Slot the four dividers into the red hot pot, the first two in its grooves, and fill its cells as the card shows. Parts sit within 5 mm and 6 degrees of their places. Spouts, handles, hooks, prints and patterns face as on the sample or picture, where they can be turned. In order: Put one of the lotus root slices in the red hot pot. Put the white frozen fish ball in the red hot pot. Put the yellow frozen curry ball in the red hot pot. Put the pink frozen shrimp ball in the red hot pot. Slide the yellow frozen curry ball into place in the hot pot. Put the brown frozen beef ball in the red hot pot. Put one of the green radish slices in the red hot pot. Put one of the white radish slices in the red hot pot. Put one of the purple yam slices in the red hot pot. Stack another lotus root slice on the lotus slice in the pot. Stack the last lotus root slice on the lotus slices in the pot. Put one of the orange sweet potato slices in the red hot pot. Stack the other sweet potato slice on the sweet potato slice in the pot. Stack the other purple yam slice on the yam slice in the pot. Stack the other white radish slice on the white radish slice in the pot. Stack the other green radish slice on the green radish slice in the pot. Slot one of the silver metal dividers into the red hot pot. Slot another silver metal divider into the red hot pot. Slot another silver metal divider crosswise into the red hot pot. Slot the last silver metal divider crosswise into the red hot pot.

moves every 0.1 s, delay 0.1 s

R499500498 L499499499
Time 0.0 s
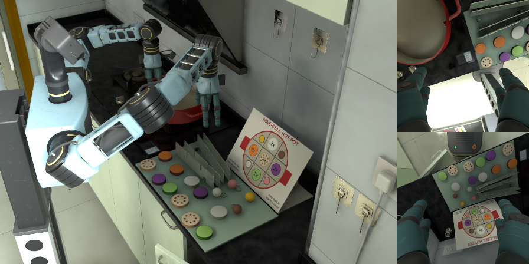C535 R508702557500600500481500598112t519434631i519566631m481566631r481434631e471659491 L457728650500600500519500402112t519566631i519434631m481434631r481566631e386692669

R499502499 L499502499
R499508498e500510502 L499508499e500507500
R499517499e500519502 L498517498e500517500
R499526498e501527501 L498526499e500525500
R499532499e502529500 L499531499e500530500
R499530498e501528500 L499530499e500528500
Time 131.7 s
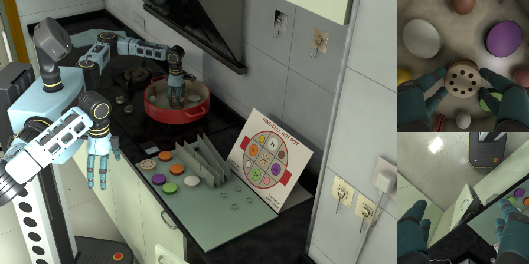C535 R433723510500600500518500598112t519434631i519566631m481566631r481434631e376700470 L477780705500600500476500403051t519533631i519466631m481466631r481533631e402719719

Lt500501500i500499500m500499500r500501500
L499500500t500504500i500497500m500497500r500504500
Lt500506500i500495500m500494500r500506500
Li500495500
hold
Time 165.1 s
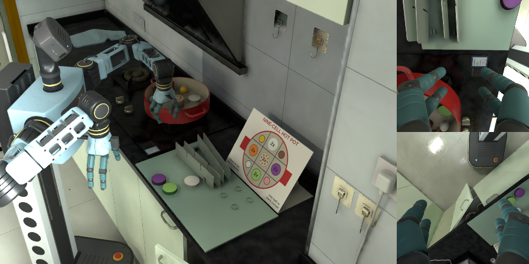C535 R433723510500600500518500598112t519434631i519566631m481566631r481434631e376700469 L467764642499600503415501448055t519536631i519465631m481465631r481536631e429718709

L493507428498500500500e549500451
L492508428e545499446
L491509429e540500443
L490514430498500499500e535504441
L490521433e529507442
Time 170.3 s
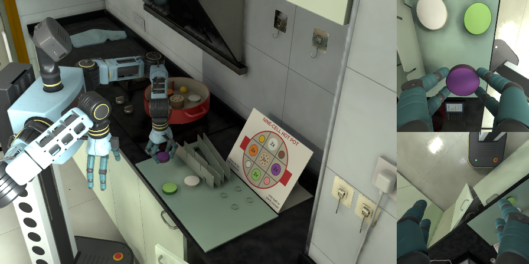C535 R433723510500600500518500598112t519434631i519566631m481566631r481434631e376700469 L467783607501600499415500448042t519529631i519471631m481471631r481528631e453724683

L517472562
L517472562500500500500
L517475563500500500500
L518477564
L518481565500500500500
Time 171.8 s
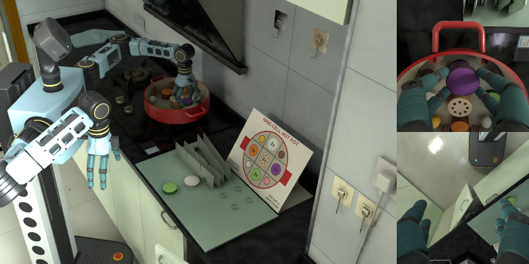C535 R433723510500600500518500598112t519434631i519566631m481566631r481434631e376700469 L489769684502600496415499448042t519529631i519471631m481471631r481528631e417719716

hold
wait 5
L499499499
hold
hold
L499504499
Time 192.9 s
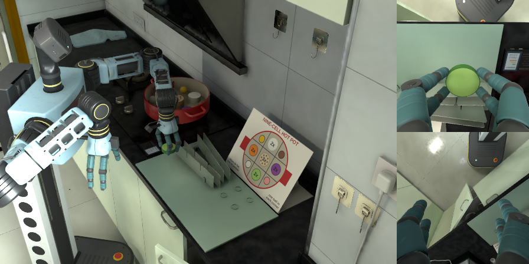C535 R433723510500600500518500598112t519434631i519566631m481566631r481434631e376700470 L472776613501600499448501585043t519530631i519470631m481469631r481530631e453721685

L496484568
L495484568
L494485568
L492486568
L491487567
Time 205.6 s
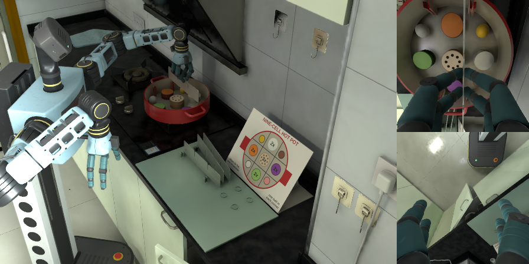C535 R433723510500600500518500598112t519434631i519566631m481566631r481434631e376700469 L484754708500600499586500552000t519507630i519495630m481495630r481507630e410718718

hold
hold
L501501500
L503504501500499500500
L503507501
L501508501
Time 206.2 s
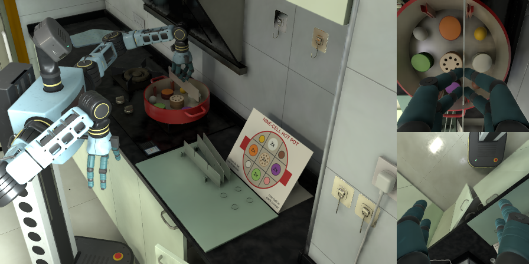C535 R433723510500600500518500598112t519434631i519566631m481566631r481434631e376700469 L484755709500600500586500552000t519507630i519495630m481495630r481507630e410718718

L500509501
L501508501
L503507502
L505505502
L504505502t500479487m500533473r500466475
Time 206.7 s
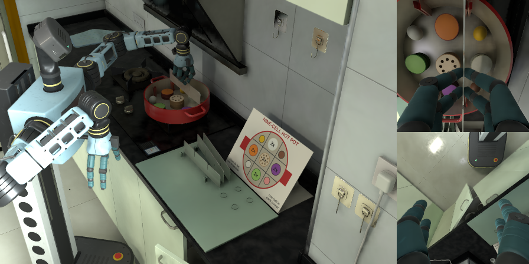C535 R433723510500600500518500598112t519434631i519566631m481566631r481434631e376700469 L486759710500600500585500552000t519507630i519495630m481495630r481507630e411718718

L502504501
L500505500
L499505500
hold
hold
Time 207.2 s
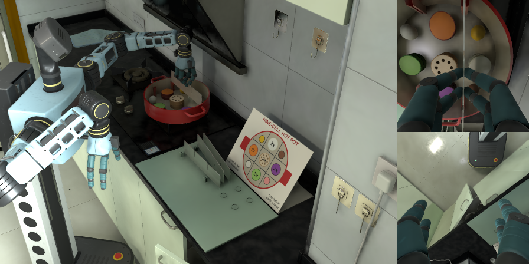C535 R433723510500600500518500598112t519434631i519566631m481566631r481434631e376700469 L487762711500600500585500552000t519507629i519495630m481495630r481507630e411718717

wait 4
L498498499
hold
hold
hold
L498503499
L498508499
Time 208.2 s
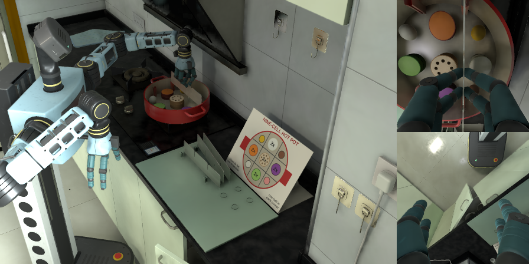C535 R433723510500600500518500598112t519434631i519566631m481566631r481434631e376700469 L487762711500600500585500552000t519507629i519495630m481495630r481507630e411719718

L498515499
L499520499
L499521500500500500500
L499519500
L498514500
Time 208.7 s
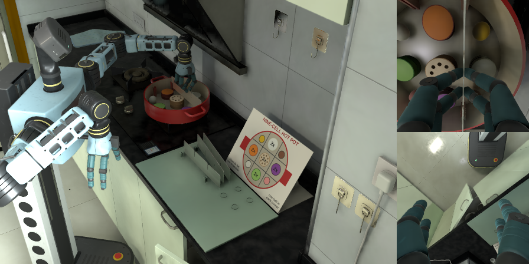C535 R433723510500600500518500598112t519434631i519566631m481566631r481434631e376700469 L487770711500600500585500552000t519507629i519495630m481495630r481507630e411719718

L498509499
hold
L498501499
hold
hold
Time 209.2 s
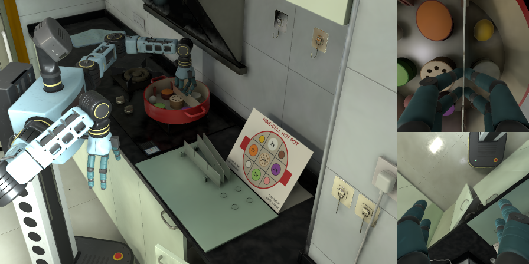C535 R433723510500600500518500598112t519434631i519566631m481566631r481434631e376700469 L487774711500600500585500552000t519507629i519495630m481495630r481507630e410719718

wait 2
L499500499t500484492i500525484m500527482r500473483
Lt500494497i500509495m500510495r500490495
L499499499t500501500i500499500m500499500r500501500
Lt500503500i500497500m500497500r500503500
Lt500505500i500495500m500495500r500505500
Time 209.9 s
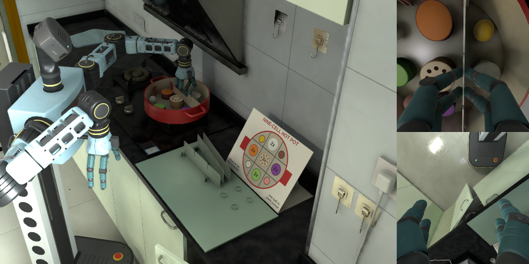C535 R433723510500600500518500598112t519434631i519566631m481566631r481434631e376700469 L487774711500600500585500552000t519508630i519494630m481494631r481508631e410719718

Lt500507500i500492500m500491500r500507500
Lt500505501
Li500495501m500495500r500503500
hold
hold
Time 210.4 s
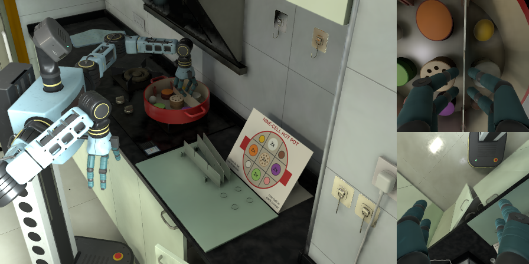C535 R433723510500600500518500598112t519434631i519566631m481566631r481434631e376700469 L487774711500600500585500552013t519515630i519486630m481486631r481515631e410719718

L499498499
L499493499
L498487499
L497481499
L497478496i500501500
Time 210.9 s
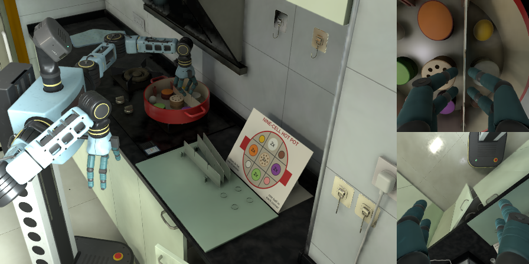C535 R433723510500600500518500598112t519434631i519566631m481566631r481434631e376700469 L487772711500600500585500552015t519516631i519485631m481485631r481515631e410719718

L496478485t500496499i500506498m500505498r500495498
L497481471t499500500i500501500m500499500r500501500
L499487453t500497499i500506498m500505499r500495499
L501492441t500501501i500498501m500499501r500501501
L504496433r500501501
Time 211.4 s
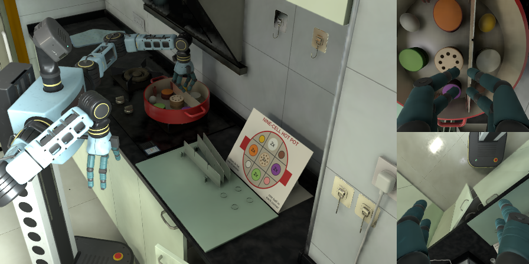C535 R433723510500600500518500598112t519434631i519566631m481566631r481434631e376700469 L486764703500600500585500552010t518514630i519488630m481486630r481514630e411719717

L505499431e529497488
Re499498500 L506500430e533495486
L506500430
L506501430i500499500
L506501430
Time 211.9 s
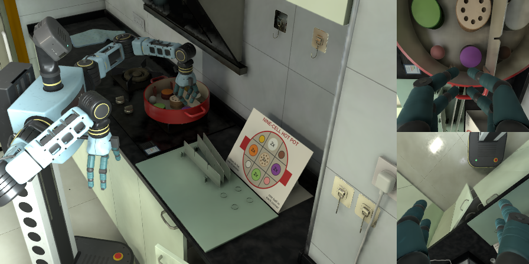C535 R433723510500600500518500598112t519434631i519566631m481566631r481434631e376700469 L489763674500600501585500552013t518515631i519486631m481486631r481514631e424718713

L506504430
L506506430e540499467
L506510431e539497463
L506513433e536500462
L505519441
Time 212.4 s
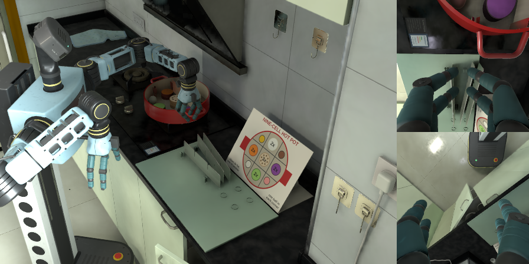C535 R433723510500600500518500598112t519434631i519566631m481566631r481434631e376700469 L492765647500600501585500552013t518515631i519485631m481486631r481514631e441717700

L504524451
L502525468
L501521483
L500513495
hold
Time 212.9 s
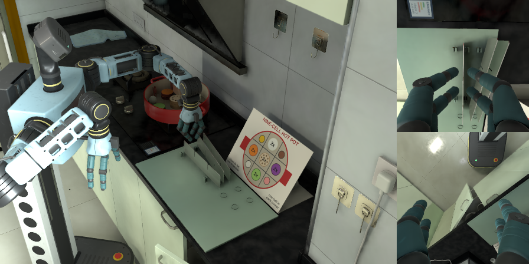C535 R433723510500600500518500598112t519434631i519566631m481566631r481434631e376700469 L494774625499600501585500552013t518515631i519485631m481486631r481514631e451720688

hold
hold
hold
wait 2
L500500501
hold
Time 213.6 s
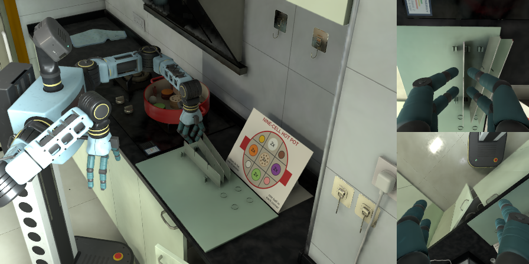C535 R433723510500600500518500598112t519434631i519566631m481566631r481434631e376700469 L494776625500600500585500552013t518515631i519485631m481486631r481514631e451720688

hold
L499500501
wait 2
L502502497
L505504491
L511510481
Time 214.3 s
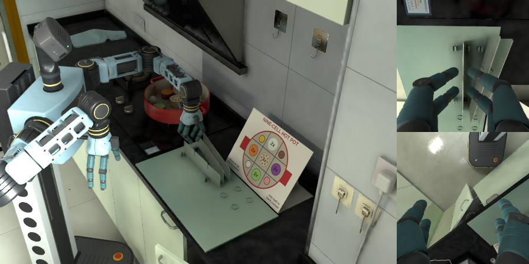C535 R433723510500600500518500598112t519434631i519566631m481566631r481434631e376700469 L494776625500600500585500552013t518515631i519485631m481486631r481514631e451720688

L516515472
L520519467
L519520467
L514521475
L508521485
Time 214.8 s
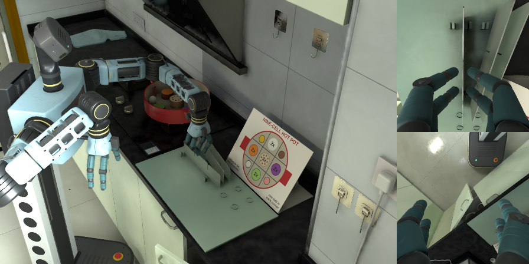C535 R433723510500600500518500598112t519434631i519566631m481566631r481434631e376700469 L502784612499600500585501552013t518515631i519485631m481486631r481514631e457723675

L503519494e502505491
L501516499
L500509501
L499505501
hold
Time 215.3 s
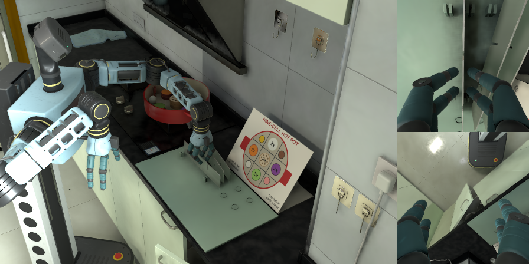C535 R432723510500600500518500598112t519434631i519566631m481566631r481434631e376700469 L504791610500600500585500552013t518515631i519485631m481486631r481514631e458726670

Lt500494500i500505500m500504500r500495500
hold
Lt500494500i500505500m500505500r500495500
Lt500494500i500506500m500505500r500495500
Li500505500m500504500r500495500
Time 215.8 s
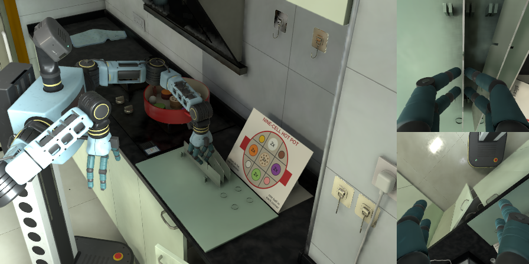C535 R433723510500600500518500598112t519434631i519566631m481566631r481434631e376700469 L504791610500600500585500552003t518509632i519490631m481489631r481510631e458726671

Lt500499499i500505500m500505500r500495500
Lt500494497i500509496m500507497r500493497
Lt500484491i500523487m500521488r500479488
Lt500476485i500533475m500532477r500468476
Lt500475484i500535473m500534475r500466474
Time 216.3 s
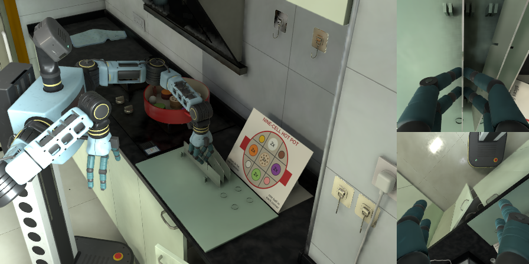C535 R433723510500600500518500598112t519434631i519566631m481566631r481434631e376700469 L504791610500600500585500552000t518506631i519493631m481493631r481506631e458726671

Lm500533475
hold
L499497500
L499494500
L499488500
L499478501
L499467502
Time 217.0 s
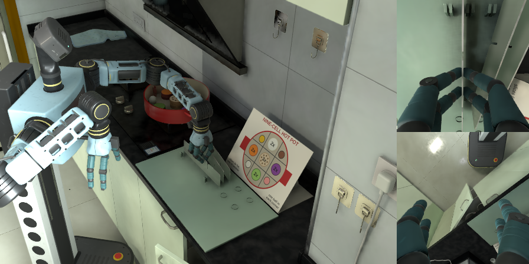C535 R433723510500600500518500598112t519434631i519566631m481566631r481434631e376700469 L504790609500600500585500552000t518505630i519494631m481494630r481505630e458726671

L498454503
L497444506
L494439514
L490439523e492475520
L485447536e487478530
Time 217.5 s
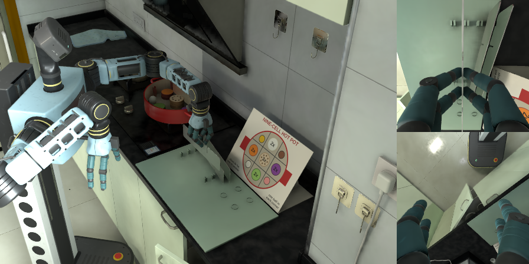C535 R433723510500600500518500598112t519434631i519566631m481566631r481434631e376700469 L503769612500600500585500552000t518505630i519494631m481494630r481505630e458719673

L481457547e481484539
L478472556e475493546
L476483561e470498548
L475492563e465501548
L475496564
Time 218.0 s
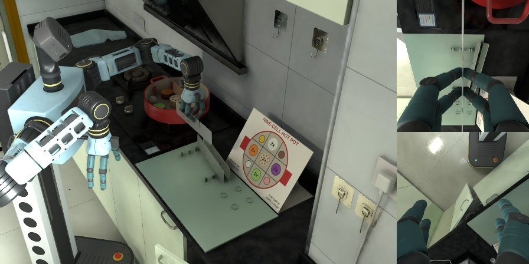C535 R433723510500600500518500598112t519434631i519566631m481566631r481434631e376700469 L495755633501600500585500552000t518505630i519494631m481494630r481505630e449713690

L474499564
L474499564
L474500564
L474500564
L474500564
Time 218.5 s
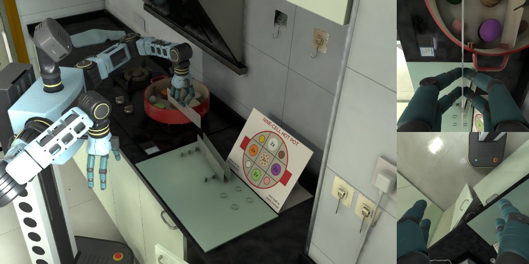C535 R433723510500600500518500598112t519434631i519566631m481566631r481434631e376700470 L484755660500600499585500552000t518505630i519494631m481494630r481505630e430715709

L474500564
L474500564
L474499563
L476499559
L478499552t500477486i500535473
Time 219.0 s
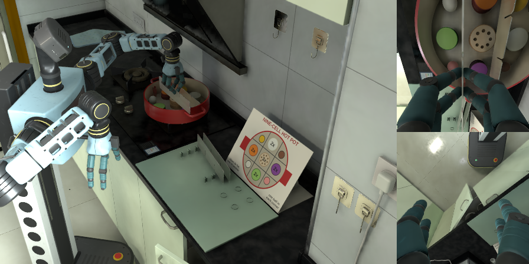C535 R433723510500600500518500598112t519434631i519566631m481566631r481434631e376700470 L474755686500600499585500552000t518505630i519494631m481494630r481505630e409718718

L483499539
L488499526
L493499513
L497499505
hold
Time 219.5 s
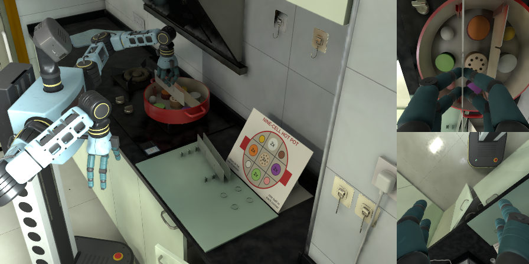C535 R433723510500600500518500598112t519434631i519566631m481566631r481434631e376700470 L468755700500600500585500552000t518505630i519494631m481494630r481505630e397719720

L499498500
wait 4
L498498498
hold
hold
hold
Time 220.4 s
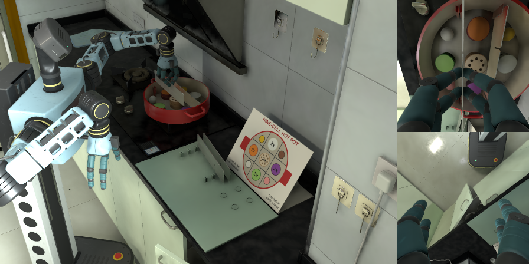C535 R433723510500600500518500598112t519434631i519566631m481566631r481434631e376700470 L468755700500600500585500552000t518505630i519494631m481494630r481505630e397719720

hold
L499501499
L499505498
L499508498
L499509499
L497508499
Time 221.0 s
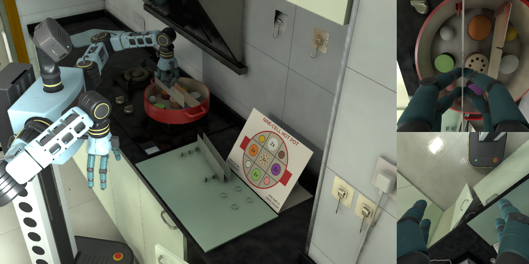C535 R433723510500600500518500598112t519434631i519566631m481566631r481434631e376700470 L468757700500600500585500552000t518505630i519494631m481494630r481505630e397719720

L496508498
L493506496
L493505496
L494504496
L496504497
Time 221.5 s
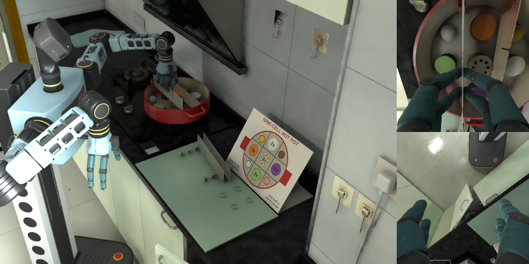C535 R433723510500600500518500598112t519434631i519566631m481566631r481434631e376700470 L467761699500600500585500552000t518505630i519494631m481494630r481505630e395719720

L497505498
L498505499
hold
L499501500
hold
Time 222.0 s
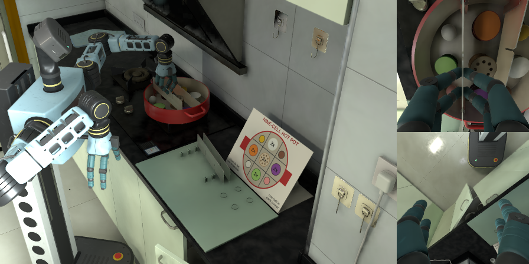C535 R433723510500600500518500598112t519434631i519566631m481566631r481434631e376700470 L466764698500600500585500552000t518505630i519494631m481494630r481505630e394720720

hold
hold
L498502499
L498507499
L499515499
L499520499
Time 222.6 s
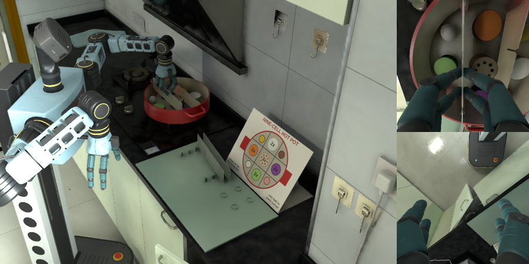C535 R433723510500600500518500598112t519434631i519566631m481566631r481434631e376700470 L466766698500600500585500552000t518505630i519494631m481494630r481505630e393719720

L499521499
L498518499
L498514499t500478487i500535472m500533474r500467474
L499509499
L499504499
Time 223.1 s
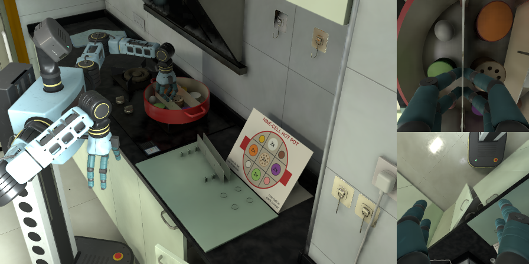C535 R433723510500600500518500598112t519434631i519566631m481566631r481434631e376700470 L466774698500600500585500552000t518505630i519494631m481494630r481505630e393719720

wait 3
L499499499t500488494i500520488m500519489r500481489
Lt499500500i500501500m500501500r500501500
Lt500502500i500498500m500498500r500502500
Lt500504500i500496500m500496500r500504500
Lt500507500i500493500m500493500r500506500
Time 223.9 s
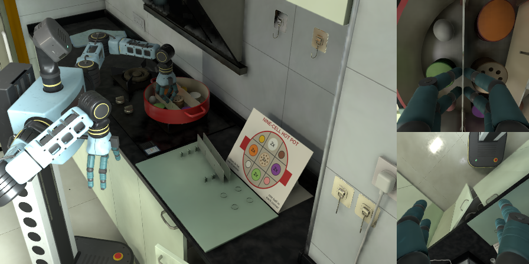C535 R432723510500600500518500598112t519434631i519566631m481566631r481434631e376700470 L466775698500600500585500552000t518508631i519492631m481492631r481508631e393719720

Lt500507500i500493500m500493500r500507500
Lt500504500i500496500m500496500r500505500
L498499500r500502500
hold
hold
